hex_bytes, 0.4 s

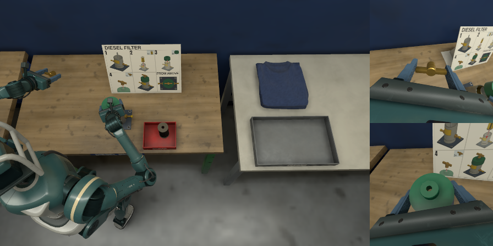R -377 1220 593, -29 59 75, 93 -1 37, 92. L -656 1118 716, 34 57 75, 91 0 -41, 68. Base. Camera 1405, 0 93 37, 100 0 0

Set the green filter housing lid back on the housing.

6CC7F78E480080080041B800800800800800800781800800800
